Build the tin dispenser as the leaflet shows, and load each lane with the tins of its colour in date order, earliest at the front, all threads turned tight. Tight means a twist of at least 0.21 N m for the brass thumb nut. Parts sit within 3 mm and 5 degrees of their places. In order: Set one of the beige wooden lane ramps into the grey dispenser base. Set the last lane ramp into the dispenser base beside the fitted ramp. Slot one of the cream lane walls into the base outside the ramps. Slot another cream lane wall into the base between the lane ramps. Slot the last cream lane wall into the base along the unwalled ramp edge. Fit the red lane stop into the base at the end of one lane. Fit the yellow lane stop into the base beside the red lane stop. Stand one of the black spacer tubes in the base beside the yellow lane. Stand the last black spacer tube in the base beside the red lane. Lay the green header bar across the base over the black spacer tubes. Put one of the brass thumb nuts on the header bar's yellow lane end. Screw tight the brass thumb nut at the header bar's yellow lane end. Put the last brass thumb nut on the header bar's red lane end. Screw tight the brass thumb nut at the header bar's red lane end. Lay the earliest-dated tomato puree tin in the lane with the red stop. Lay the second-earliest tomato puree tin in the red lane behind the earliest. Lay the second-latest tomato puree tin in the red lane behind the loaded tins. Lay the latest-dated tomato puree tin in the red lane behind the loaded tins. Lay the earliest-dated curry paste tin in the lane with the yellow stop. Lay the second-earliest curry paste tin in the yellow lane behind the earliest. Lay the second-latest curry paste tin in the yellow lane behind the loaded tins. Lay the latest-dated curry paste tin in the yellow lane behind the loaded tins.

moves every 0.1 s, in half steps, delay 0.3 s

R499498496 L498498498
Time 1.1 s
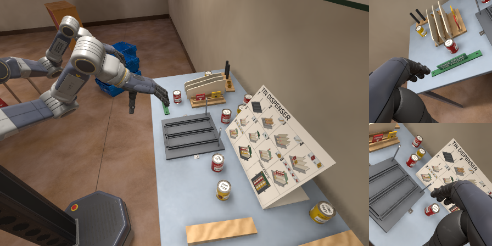C544 R463595371500600500589500545096t515488623i521606624m504606625r487607622l472604602e384591373 L399606467500600500411500455096t515512623i521394624m504394625r487393622l472396602e316602467

hold
R503494492500500498500
R508486487503500494500e513504494
R514476480504502490500e520508489
R519468473502502486500e529506485
R524460468503500482500e534508481
R525454462503500480500e541510476
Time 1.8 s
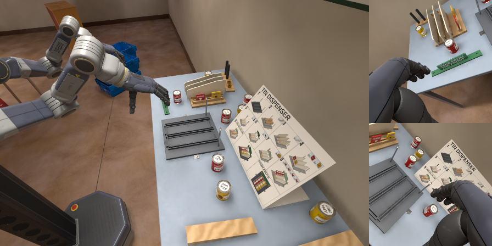C544 R465593370503600501589497545096t515488623i521606624m504606625r487607622l472604602e387592372 L399606467500600500411500455096t515512623i521394624m504394625r487393622l472396602e316602467

R524446455504500476500e548510470 L499498496
R525440451500500474500e551512464
R521434449499498471500e554512456
R515432448496496467500e555516449
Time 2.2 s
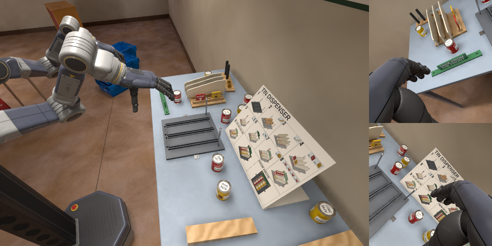C544 R471584363517599503588484544096t515488623i521606624m504606625r487607622l472604602e396594367 L399606467500600500411500455096t515512623i521394624m504394625r487393622l472396602e316603467

R509432449492494466500e557518441
R502434452488490465500e558516433
R496440455481488466500e556516424
R490448462475488467500e551518417
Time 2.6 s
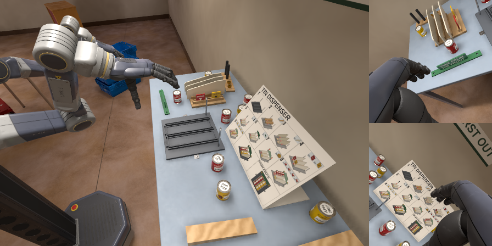C544 R476569352540592501581464547096t515488623i521606624m504606625r487607622l472604602e408597356 L399606467500600500411500455096t515512623i521394624m504394625r487393622l472396602e316602467

R485458469473484469500e546518410
R482474475470482475500e540516405
R487488482467482480500e533514400
R494502485470482487500e526510395
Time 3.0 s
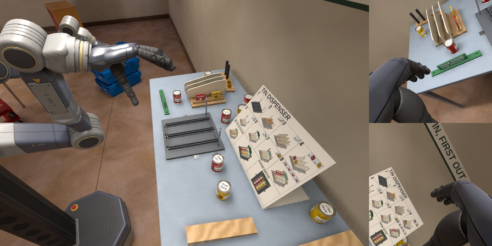C544 R476555343563578492565454561096t515488623i521606624m504606625r487607622l472604602e420600338 L399605467500600500411500455096t515512623i521394624m504394625r487393622l472396602e316602467

R503516484472482495500e518506394
R511528482477484504500e512500393
R516540476482486511500e502500391
R515552470485488516500e492502391
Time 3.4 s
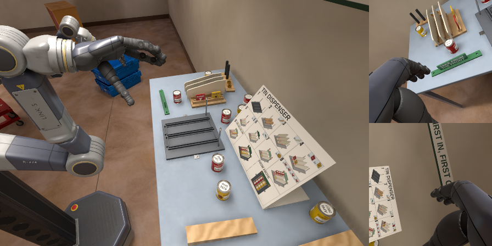C544 R474554339574565484549463579096t515488623i521606624m504606625r487607622l472604602e426603315 L399605467500600500411500455096t515512623i521394624m504394625r487393622l472396602e316602467

R510560463488488520500e483500396
R505566456492490525500e477498399
R500572451495494530500e470496404
R495574448499496532500e463496410
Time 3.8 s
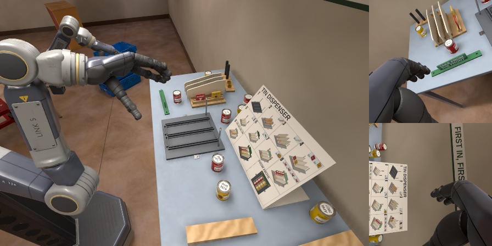C544 R478564334570569481543480588096t515488623i521606624m504606625r487607622l472604602e425602290 L399605467500600500411500455096t515512623i521394624m504394625r487393622l472396602e316602467

R489574445501498533500e456496415
R481572444504500533500e452496423
R475568445506502534500e451496431
R473562447509504532500e450496439
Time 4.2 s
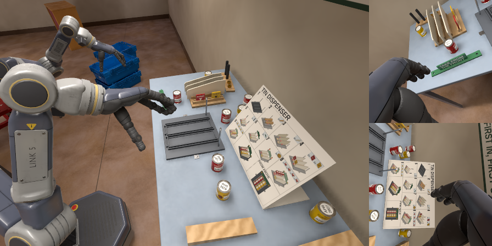C544 R477581323553583481542494590096t515488623i521606624m504606625r487607622l472604602e417602270 L399605467500600500411500455096t515512623i521394624m504394625r487393622l472396602e316602467

R470556450511506530500e450496447
R469548454513508529500e451496453
R469542458514508527500e454496460
R470536464512508522500e457496466
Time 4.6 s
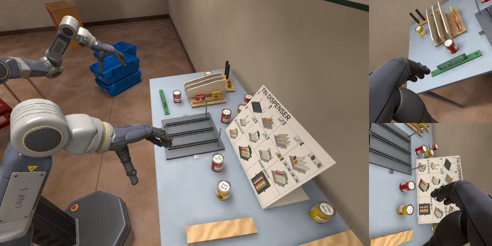C544 R471597311530594485545500589096t515488623i521606624m504606625r487607622l472604602e406601255 L399605467500600500411500455096t515512623i521394624m504394625r487393622l472396602e316602467

R473530469511508520500e462496473
R474524473509508518500e467496478
R479518478510506514500e474498483
R484514485509504510500e480500488
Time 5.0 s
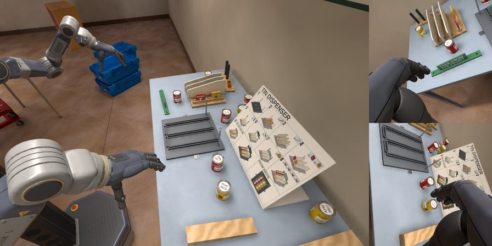C544 R464606302511599493551501586096t515488623i521606624m504606625r487607622l472604602e396600247 L399605467500600500411500455096t515512623i521394624m504394625r487393622l472396602e316602467

R488508490505504507500e487496492
R491502494
R496500497
hold
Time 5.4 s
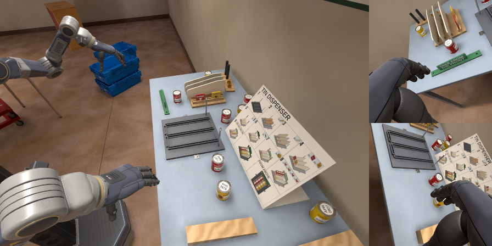C544 R460611298501600499554500584096t515488623i521606624m504606625r487607622l472604602e391600244 L399605467500600500411500455096t515512623i521394624m504394625r487393622l472396602e316602467

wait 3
R496498499
R494498499
hold
hold
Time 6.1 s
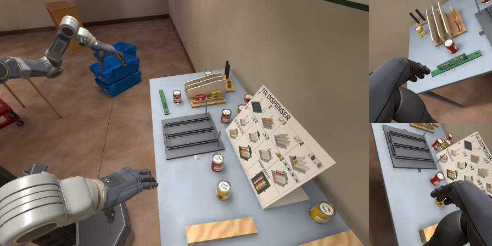C544 R460611298500600500555500584096t515488623i521606624m504606625r487607622l472604602e390600244 L399605467500600500411500455096t515512623i521394624m504394625r487393622l472396602e316602467

hold
B502500500
B507499499
B515498498
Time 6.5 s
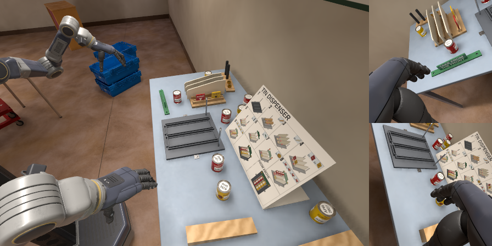C544 R459611298500600500555500584096t515488623i521606624m504606625r487607622l472604602e390600244 L399605467500600500411500455096t515512623i521394624m504394625r487393622l472396602e316602467

B522497496
R506502503 B529496495
B535495495
B541494494
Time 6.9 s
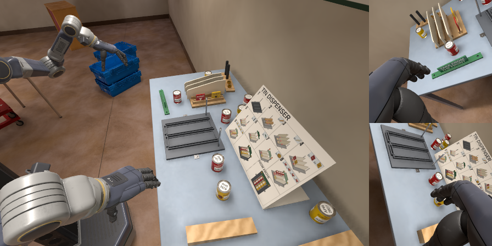C544 R464610299500600500555500583096t515488623i521606624m504606625r487607622l472604602e395600245 L405605468500600500410500455096t515512623i521394624m504394625r487393622l472396602e322602469

B546493493
B550493492
B552492492
B555492491
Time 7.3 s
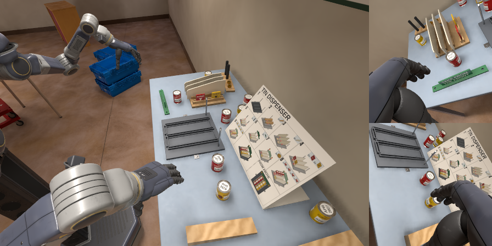C544 R481611302500600500557500582096t515488623i521606624m504606625r487607622l472604602e411600250 L425605472500600500410500457096t515512623i521394624m504394625r487393622l472396602e342602475

B557492491
B557492491
B556492491
B555492491
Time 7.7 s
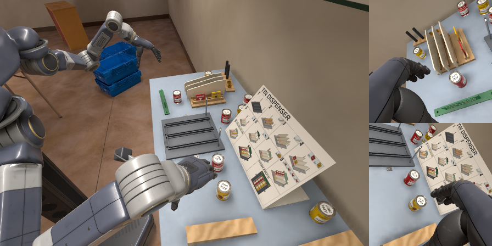C544 R503611305500600500559500581096t515488623i521606624m504606625r487607622l472604602e431600255 L452605477500600500408500460096t515512623i521394624m504394625r487393622l472396602e369602482

B553492492
B550493493
B546494493
B541494493
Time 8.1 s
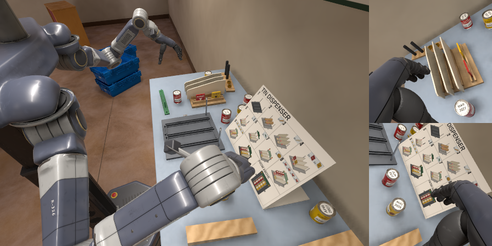C544 R526611308500600500561500579096t515488623i521606624m504606625r487607622l472604602e453600260 L480605481500600500407500462096t515512623i521394624m504394625r487393622l472396602e396602488

B535495494
B529496496
B523497497
B516497497
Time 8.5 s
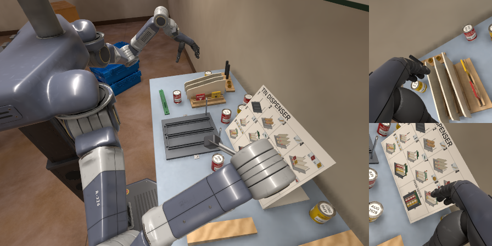C544 R544611310500600500563501578096t515488623i521606624m504606625r487607622l472604602e469600263 L501606484499600500407499464096t515512623i521394624m504394625r487393622l472396602e417602493

B508498498
hold
L494498499
hold
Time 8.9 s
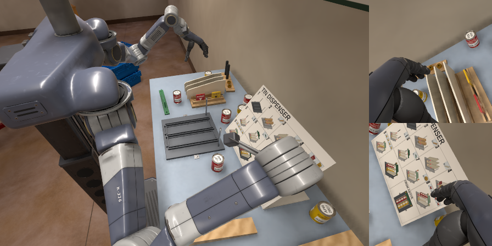C544 R551611310500600500563501577096t515488623i521606624m504606625r487607622l472604602e475600264 L509606485499600500406499465096t515512623i521394624m504394625r487393622l472396602e425602494

hold
hold
hold
hold
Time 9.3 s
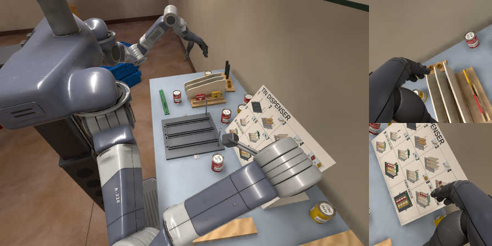C544 R549611310500600500563500577096t515488623i521606624m504606625r487607622l472604602e475600264 L508605485500600500406500465096t515512623i521394624m504394625r487393622l472396602e425602494

hold
hold
hold
hold
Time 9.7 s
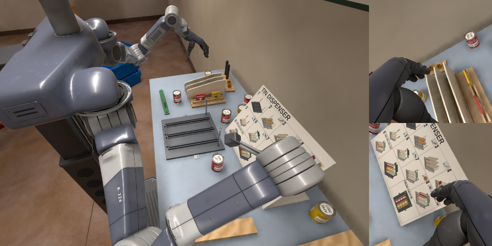C544 R550611310500600500563500577096t515488623i521606624m504606625r487607622l472604602e475600264 L509606485500600500406500465096t515512623i521394624m504394625r487393622l472396602e426602494

Ri501500500r500494501l500499500
Ri502500500m501500500r500467498l502482507
Rm502500500r502438474l505451500
Ri502500500r502444453l507437475
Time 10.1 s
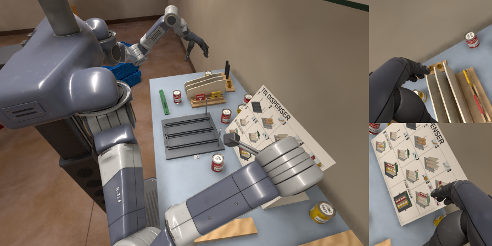C544 R550611310500600500563500577096t515488623i521606624m504606625r487606622l472604602e475600264 L509605485500600500406500465096t515512623i521394624m504394625r487393622l472396602e426602494

Rr503467451l505454453
Rr502492471l503482460
Rl500499479
Rl501500496
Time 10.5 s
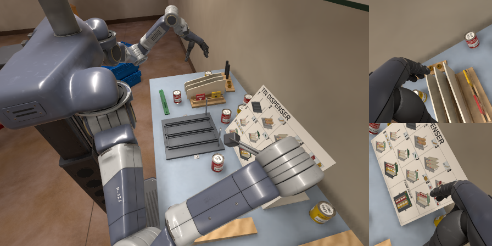C544 R550611310500600500563500577096t515488623i524605624m506606625r490541580l478539582e475600264 L509605485500600500406500465096t515512623i521394624m504394625r487393622l472396602e426602494

R496498499500502500500t500507501i500492501m500492500r500501496l501501496
R492496499500508500500t500512501m500488500
R489502496500516500500t500508501i500493501l500501498
R483516493500526500500t500506500i500495500
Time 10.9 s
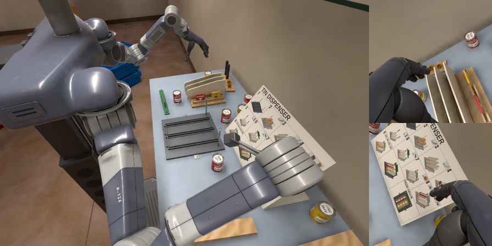C544 R550611310500600500564500577096t515489623i524604625m506605625r490540569l479538562e475600264 L509605485500600500406500465096t515512623i521394624m504394625r487393622l472396602e426602494

R477526490500532500500t500503500i500497500r500500499
R477528490500534500500t500509501i500496500m500497500r500500498l500500498
R479528492500536500500t500501500i500499500m500499500r500500499l501500500
R479528492500536500500t500499500l500500501e464522506
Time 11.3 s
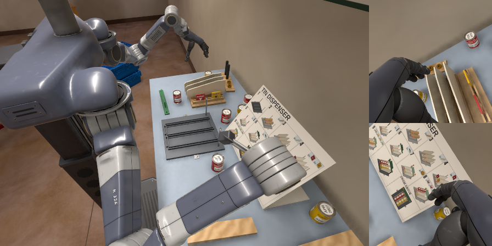C544 R547614309500600500577501564080t515499624i524594626m506595625r490540566l479539560e469604264 L509605485500600500406500465096t515512623i521394624m504394625r487393622l472396602e426602494

R481526493500536500500r500500501l500500501e468526511
R481524493500536500500e478542523
R481524493498534500500e484552534
R481526493498534500500e487554540
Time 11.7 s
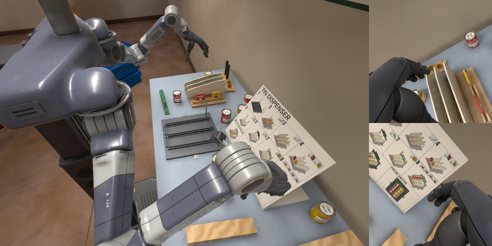C544 R543620307499600500592500540078t515501624i524593626m506593625r490540566l479539560e461610266 L509605485500600500406500465096t515512623i521394624m504394625r487393622l472396602e426602494

R481524493500536500500e490552545
R481524493500536500500e492550547
R483524493500536500500e494548550
R483524493500534500500e495546554
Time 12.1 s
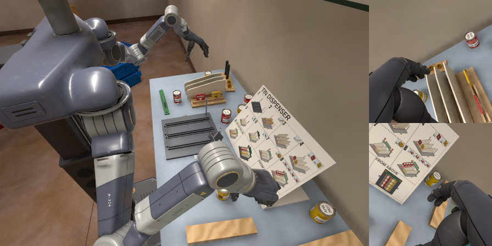C544 R539626305500600500599500514078t515500624i524593626m506593625r490540566l479539560e458622275 L509606485500600500406500465096t515512623i521394624m504394625r487393622l472396602e426602494

R483522493498534500500e496544558
R483524493498536500500e496540560
R483524493500536500500e495536562
R483522493500536500500e495532566
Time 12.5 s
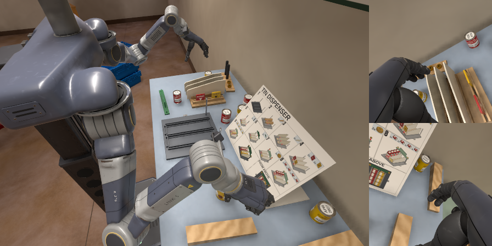C544 R536632304500600500599500486078t515500624i524593626m506593625r490540566l479539560e456633287 L509605485500600500406500465096t515512623i521394624m504394625r487393622l472396602e426603494

R481522493500536500500e494528568
R481524493498534500500e492526568
R483526491498534502500e493520566
R483524491500536502500e492514561
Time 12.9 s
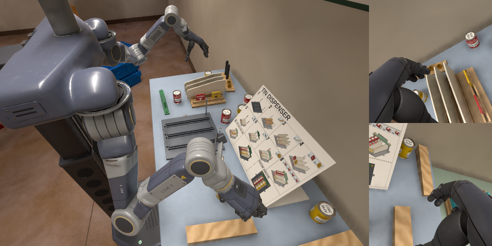C544 R532637302501600501591500459078t515500624i524593626m506593625r490540566l479539560e454641302 L509605485500600500406500465096t515512623i521394624m504394625r487393622l472396602e426602494

R481524491500536500500e490512559
R481526491500536500500e489510555
R481526491500536500500
R481526491498534500500
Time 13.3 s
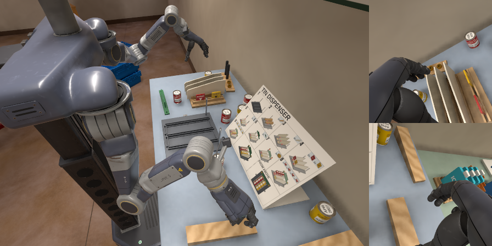C544 R528643301500600500577500436078t515500624i524593626m506593625r490540566l479539560e451644317 L509606485500600500406500465096t515512623i521394624m504394625r487393622l472396602e426602494

R481528491498534500500
R481528491500536500500
R481528491500536500500
R479530490500536500500
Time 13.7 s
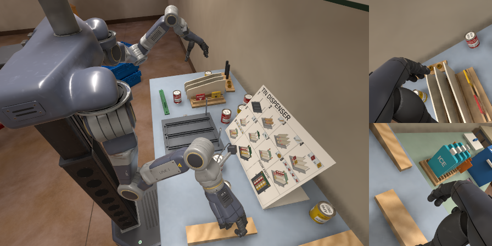C544 R524649299500600500556500417078t515500624i524593626m506593625r490540566l479539560e448645327 L509605485500600500406500465096t515512623i521394624m504394625r487393622l472396602e426602494

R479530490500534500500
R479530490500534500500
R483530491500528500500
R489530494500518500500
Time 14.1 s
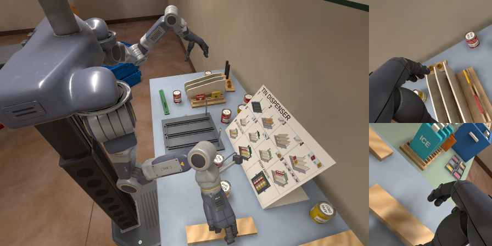C544 R520655297500600500531500405078t515500624i524593626m506593625r490540566l479539560e445645332 L509606485500600500406500465096t515512623i521394624m504394625r487393622l472396602e426602494

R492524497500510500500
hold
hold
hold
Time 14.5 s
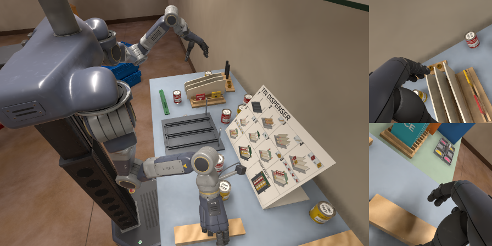C544 R518662296500600500516500401078t515500624i524593626m506593625r490540566l479539560e443645335 L509606485500600500406500465096t515512623i521394624m504394625r487393622l472396602e426602494

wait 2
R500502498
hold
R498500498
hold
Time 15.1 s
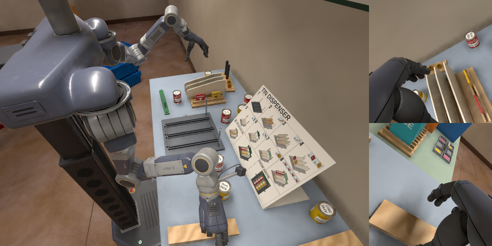C544 R518662296500600500516500401078t515500624i524593626m506593625r490540566l479539560e443645335 L509606485500600500406500465096t515512623i521394624m504394625r487393622l472396602e426602494

hold
R513492496
R534486494502498498500
R561490488503498494500
R584496484501498492500
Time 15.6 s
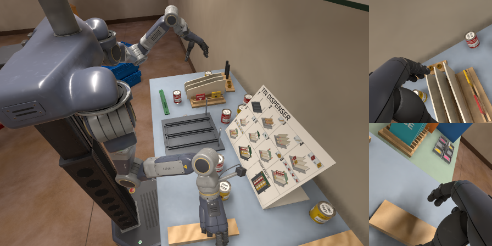C544 R519661296501600500516500401078t515500624i524593626m506593625r490540566l479539560e445645333 L508606485500600500406500465096t515512623i521394624m504394625r487393622l472396602e426602494

R596498484501498492500
R600498485504498490500e577472418
R600498485504498490500e574468437
R598498484502496490500e570468457
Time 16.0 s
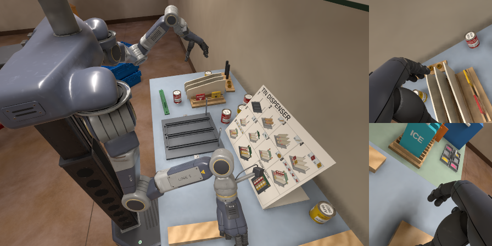C544 R537660293505600501517500402078t515500624i524593626m506593625r490540566l479539560e459643311 L509605485500600500406500465096t515512623i521394624m504394625r487393622l472396602e426602494

R598498484502496488500e568466469
R598500484502498488500e567464477
R598500484502498490500
R598500484502496490500
